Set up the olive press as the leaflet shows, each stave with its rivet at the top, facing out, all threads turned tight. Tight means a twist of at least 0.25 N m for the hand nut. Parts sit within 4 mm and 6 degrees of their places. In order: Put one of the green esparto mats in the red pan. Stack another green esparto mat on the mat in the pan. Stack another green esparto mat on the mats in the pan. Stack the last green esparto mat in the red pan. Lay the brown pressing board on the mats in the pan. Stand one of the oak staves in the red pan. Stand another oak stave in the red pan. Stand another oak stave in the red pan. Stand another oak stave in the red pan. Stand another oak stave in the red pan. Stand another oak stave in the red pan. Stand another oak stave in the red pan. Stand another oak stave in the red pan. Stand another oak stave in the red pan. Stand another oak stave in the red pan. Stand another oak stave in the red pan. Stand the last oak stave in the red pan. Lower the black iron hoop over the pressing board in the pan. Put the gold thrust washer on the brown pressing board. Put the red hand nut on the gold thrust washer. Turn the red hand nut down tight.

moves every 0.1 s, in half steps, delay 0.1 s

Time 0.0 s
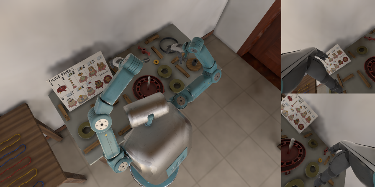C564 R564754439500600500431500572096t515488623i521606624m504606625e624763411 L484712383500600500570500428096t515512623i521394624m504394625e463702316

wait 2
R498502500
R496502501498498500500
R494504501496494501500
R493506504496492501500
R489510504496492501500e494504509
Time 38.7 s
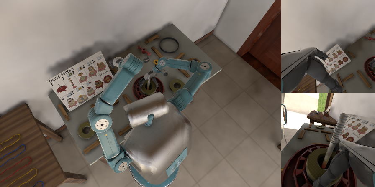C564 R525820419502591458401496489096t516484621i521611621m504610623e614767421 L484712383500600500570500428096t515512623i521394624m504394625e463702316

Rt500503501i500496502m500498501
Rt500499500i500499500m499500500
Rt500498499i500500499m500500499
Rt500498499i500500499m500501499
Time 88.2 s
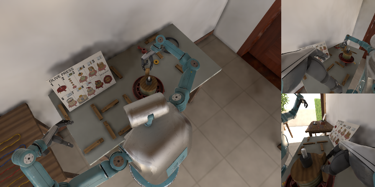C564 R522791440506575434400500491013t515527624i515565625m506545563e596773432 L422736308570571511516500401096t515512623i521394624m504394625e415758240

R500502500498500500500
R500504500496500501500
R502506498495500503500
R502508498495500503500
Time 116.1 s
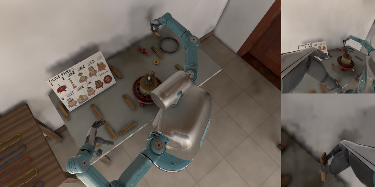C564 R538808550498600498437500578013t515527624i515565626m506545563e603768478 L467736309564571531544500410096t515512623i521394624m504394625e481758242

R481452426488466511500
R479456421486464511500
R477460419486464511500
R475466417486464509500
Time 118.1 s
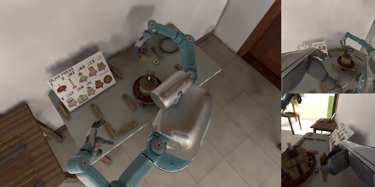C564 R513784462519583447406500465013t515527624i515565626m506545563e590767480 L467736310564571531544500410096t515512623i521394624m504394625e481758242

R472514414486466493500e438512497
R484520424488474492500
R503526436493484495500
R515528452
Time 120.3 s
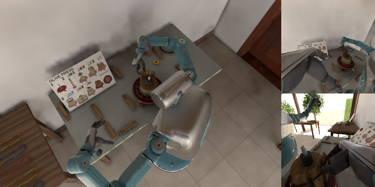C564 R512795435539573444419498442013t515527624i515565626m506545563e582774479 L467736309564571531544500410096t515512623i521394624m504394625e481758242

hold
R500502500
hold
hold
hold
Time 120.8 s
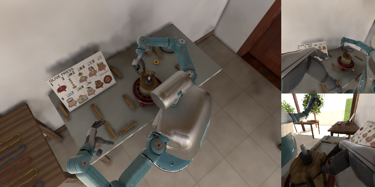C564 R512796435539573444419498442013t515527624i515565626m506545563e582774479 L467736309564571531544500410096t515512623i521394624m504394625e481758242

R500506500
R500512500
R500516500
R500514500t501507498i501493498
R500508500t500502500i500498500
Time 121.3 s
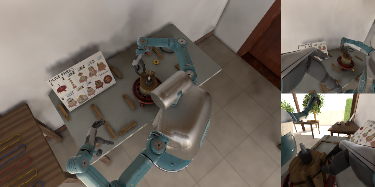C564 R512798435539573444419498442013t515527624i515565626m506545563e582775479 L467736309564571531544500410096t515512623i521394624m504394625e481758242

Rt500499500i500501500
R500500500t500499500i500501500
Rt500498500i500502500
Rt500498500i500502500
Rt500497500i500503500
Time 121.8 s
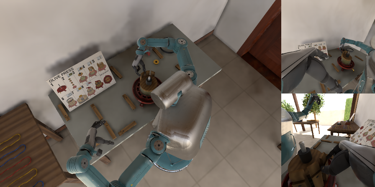C564 R512799435539573444419498442017t515524624i515568626m506545563e582775479 L467736309564571531544500410096t515512623i521394624m504394625e481758242

hold
hold
hold
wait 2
R495496507
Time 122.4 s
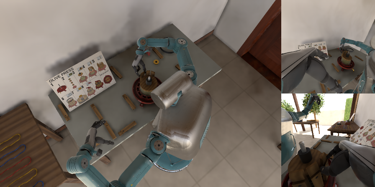C564 R512799435539573444419498442020t515522624i515570626m506545563e582775479 L467736309564571531544500410096t515512623i521394624m504394625e481758242

R487488517
R479472527i500501500m500499503
R478458533t500501500m500499506
R496444531
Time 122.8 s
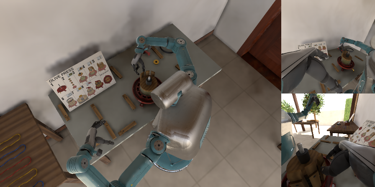C564 R509795439538573444419498442021t515522624i515570626m506545565e578774479 L467736309564571531544500410096t515512623i521394624m504394625e481758242

R522436528t500499500i500502500m500500506
R558444523t500493500i500507500m500499505e548472506
R590462518
R606480517m500500502
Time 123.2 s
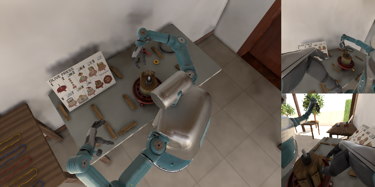C564 R516783445538573444419498442025t515519624i515575626m506543572e587769480 L467736309564570531544500410096t515512623i521394624m504394625e481758242

R610494516m500500502
R610504516500500500500
R612514516504498501500
R612522516511498506500
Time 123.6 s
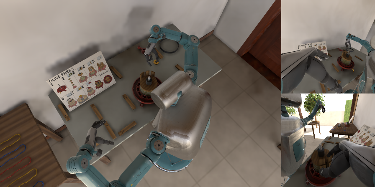C564 R536782448538574444418498442030t515516624i515578626m506543574e604767478 L467736309564570531544500410096t515512623i521394624m504394625e481758242

R609526514517498511500
R607532513522496516500
R604538511526496517500
R600546512526496517500e598480422
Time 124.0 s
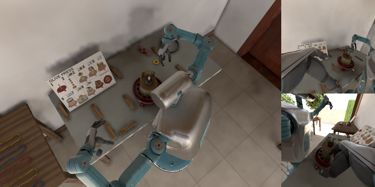C564 R559788451532582453419498441030t515516624i515578626m506543574e627762468 L467736309564570531544500410096t515512623i521394624m504394625e481758242

R599550512526496517500e589490416
R596556511526496517500
R594560509526496517500
R590566510526496517500
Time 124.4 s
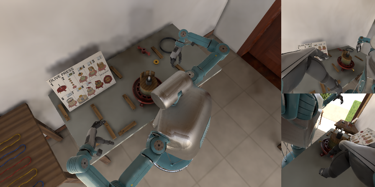C564 R582801455520594473421499438030t515516624i515578626m506543574e651759445 L467736309564570531544500410096t515512623i521394624m504394625e481758242

R584570511526496519500
R579578508524496519500
R571580506524496517500e532534418
R556568505521498514500
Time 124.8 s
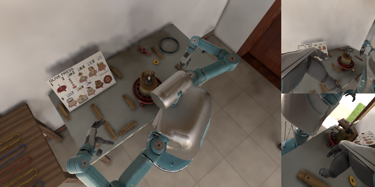C564 R599816458506599491423499436030t515516624i515578626m506543574e660764427 L467736309564571531544500410096t515512623i521394624m504394625e481758242

R538550504517498511500
R519528502
hold
hold
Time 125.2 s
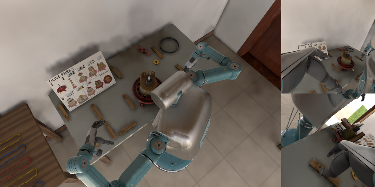C564 R606825459500600500424500435030t515516624i515578626m506543574e662767420 L467736309564571531544500410096t515512623i521394624m504394625e481758242

hold
R500514500t500503500i500496500
R500532502t500504500i500495499m500500499
R500548502t500502500i500497499m500501500
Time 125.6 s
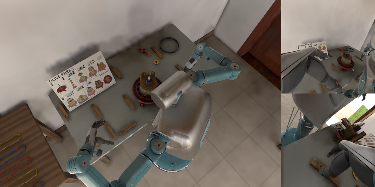C564 R606828459500600500424500435028t515517624i515576626m506543574e662767421 L467736309564571531544500410096t515512623i521394624m504394625e481758242

R502552500t500501500
R500542500i500501500m500500501
R500526500
R500512500e499492506
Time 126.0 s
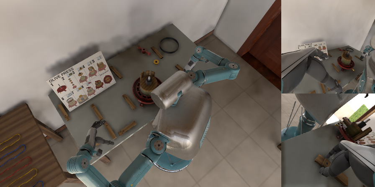C564 R606837459500600500424500435025t515519624i515574625m506544575e661770422 L467736309564571531544500410096t515512623i521394624m504394625e481758242

Re500492502
hold
Rt500503500i500498500
Rt500505500i500496500
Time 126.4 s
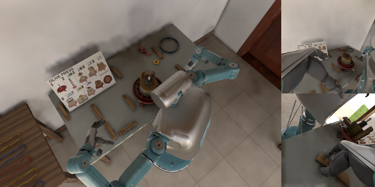C564 R606838459500600500424500435025t515519624i515574625m506544575e661769423 L467736309564571531544500410096t515512623i521394624m504394625e481758242

hold
Rt500504500i500496500
Rt500504500i500496500
Rt500504500i500496500
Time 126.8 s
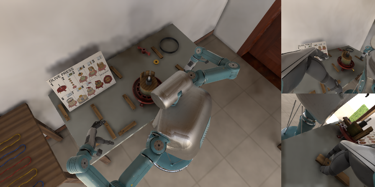C564 R606838459500600500424500435017t515525624i515569625m507543575e661769423 L467736309564571531544500410096t515512623i521394624m504394625e481758242

Rt500504500i500496500
Rt500504500i500496500
Rt500501500i500499500m500500499
Rt500505499i500496499m500500497
hold
Rt500506499i500494499m500500497
R500498500i501494499m500500497
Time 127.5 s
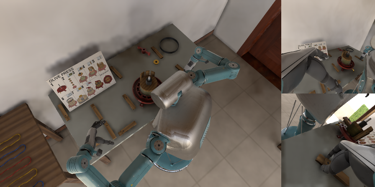C564 R606838459500600500424500435013t515527625i515567625m507544572e661769423 L467736309564571531544500410096t515512623i521394624m504394625e481758242

R498488502m500500497
R495474505i501495499m500500497
R491458508
R490446512m500500498
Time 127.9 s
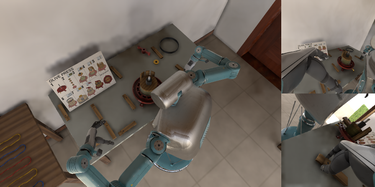C564 R606834460500600500424500435013t515527625i515566625m507544568e661767423 L467736309564571531544500410096t515512623i521394624m504394625e481758242

R485444517
R480446522
R477450529
R476456532
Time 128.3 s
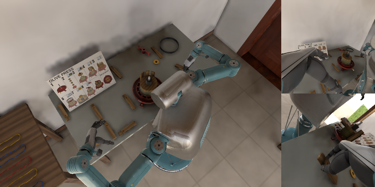C564 R603824463500600500424500435013t515527625i515566625m507544567e660765426 L467736309564571531544500410096t515512623i521394624m504394625e481758242

R477466527
R482476520
R490488510
hold
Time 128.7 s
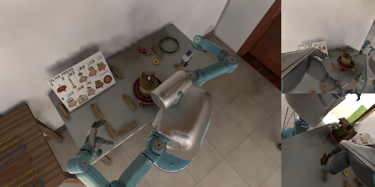C564 R598816469500600500424500435013t515528625i515566625m507544567e658763433 L467736309564571531544500410096t515512623i521394624m504394625e481758242

hold
Rt501507498i501493498
R500498500t501509498i501491498m500501498
R500496500t501510498
R500490502i501491498m500500497
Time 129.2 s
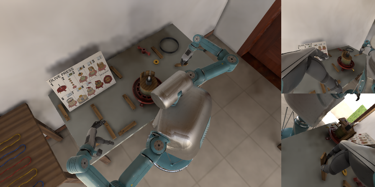C564 R598816469500600500424500435013t515528625i515566625m507544566e658763433 L467736309564571531544500410096t515512623i521394624m504394625e481758242

R497472507500498498500m500500498
R489454517497496496500
R468440535493494493500e470492561
R447432552490492492500
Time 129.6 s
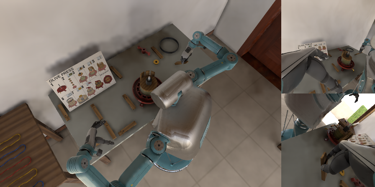C564 R596808471502600499425500434012t515528625i515566625m507544563e657762436 L467736309564571531544500410096t515512623i521394624m504394625e481758242

R427434550487490488500
R414440538487490488500
R402446522487490488500
R394454512489490488500
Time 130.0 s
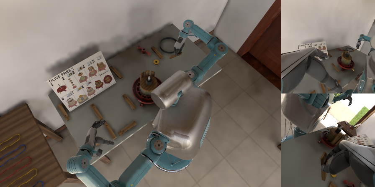C564 R578793480511599489430500428012t515528625i515566625m507544563e638760460 L467736309564571531544500410096t515512623i521394624m504394625e481758242

R390462502489488486500
R388468493489488486500
R388474482489490486500
R389478476489490488500
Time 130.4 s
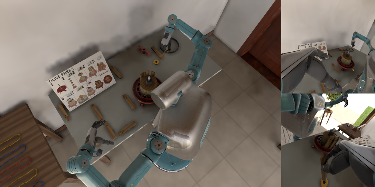C564 R555786479523596482436501423012t515528625i515566625m507544563e613765475 L467736310564571531544500410096t515512623i521394624m504394625e481758242

R390482470489490488500
R391484465489490488500e381502518
R391488459491490486500e379494509
R394490452491490486500
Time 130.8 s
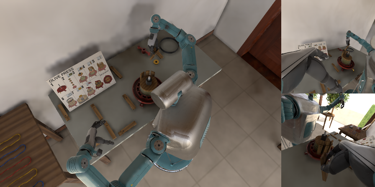C564 R532783471534591477442500418012t515528625i515566625m507544563e587766480 L467736309564571531544500410096t515512623i521394624m504394625e481758242

R397496446491490488500
R400500441491490488500
R405502434491490486500
R409504427491490486500
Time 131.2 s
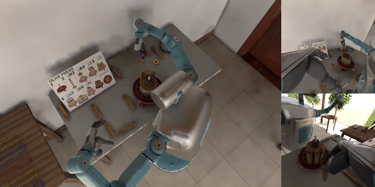C564 R511782458545585474449500414012t515528625i515566625m507544563e562766475 L467736309564571531544500410096t515512623i521394624m504394625e481758242

R420508419491490488500e408500460
R435512411491490488500e424500461
R458516405493490485500e446510468
R482522404493490485500e469522480
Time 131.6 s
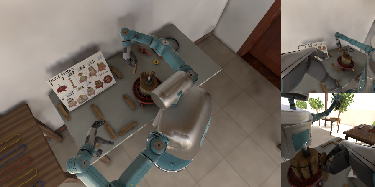C564 R498784442555579472455500411012t515528625i515566625m507544563e549766469 L467736309564571531544500410096t515512623i521394624m504394625e481758242

R510528422494494491500
R534530448497498496500
R539526473
R530520486
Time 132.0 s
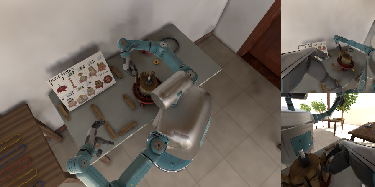C564 R502789428561575473459501409012t515528625i515566625m507544563e547771468 L467736309564571531544500410096t515512623i521394624m504394625e481758242

R515510495498500500500
hold
hold
hold
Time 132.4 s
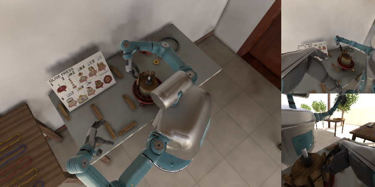C564 R505791427561575473459500409012t515528625i515566625m507544563e551774470 L467736309564571531544500410096t515512623i521394624m504394625e481758242

R502502500500500498500
R502504500497500496500
R502508500
R502512500498498498500
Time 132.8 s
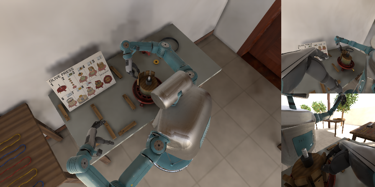C564 R505792427562573472459499409012t515528625i515566625m507544563e551774470 L467736309564571531544500410096t515512623i521394624m504394625e481758242

R502514500
R500514500
R500512500
R500510500
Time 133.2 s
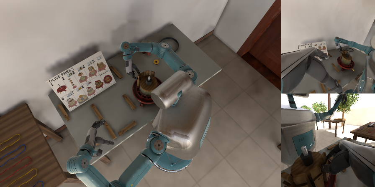C564 R505795426562573472460499408012t515528625i515566625m507544563e551776469 L467736309564571531544500410096t515512623i521394624m504394625e481758242

R500506500
hold
hold
R500506500
R500514500
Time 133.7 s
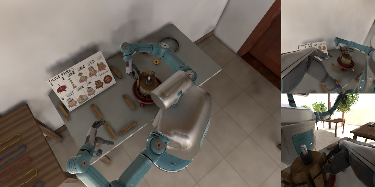C564 R505796426562573472460499408012t515528625i515566625m507544563e551776469 L467736309564571531544500410096t515512623i521394624m504394625e481758242

R500518500
R500516502t501507498i501493498
Rt500502499i500498499
Rt500499500i500501500
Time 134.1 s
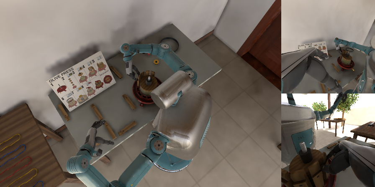C564 R505799427562573472460499408012t515528625i515566625m507544563e552778469 L467736309564571531544500410096t515512623i521394624m504394625e481758242

Rt500499500i500501500
Rt500498500i500502500
Rt500498500i500502500
Rt500496500i500504500
